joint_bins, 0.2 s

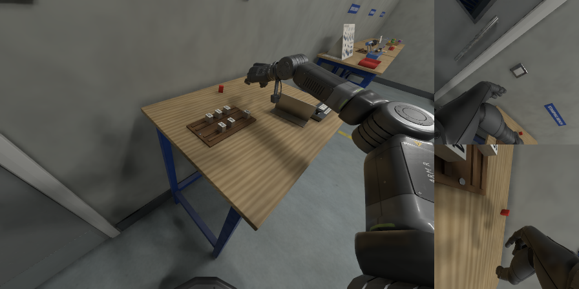R joints 118 55 -100 62 91 -35 -59, 758 -486 72, 58 -52 -62, 66 76 -2, 28, tips 15 17 124, 15 77 125, 7 44 74, -10 40 66, -22 39 60. L joints 126 56 -44 138 -109 94 -16, 416 147 349, 64 -76 -5, -73 -63 25, 96, tips 15 12 123, 21 -106 124, 4 -106 125, -13 -107 122, -28 -104 102. Torso joints 128. Base. Camera 204 -36 349, 62 -33 -71, -38 -92 10

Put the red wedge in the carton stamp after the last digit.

119 104 139 106 147 127 103 75 128 128 128 128 128 128 128 128 128 128 128 128 128 128 128 128 128 128 128 128 128 128 255 128 128 128 128 128 128 128 128 128 128 128 128 128 128 128 128 128 128 128
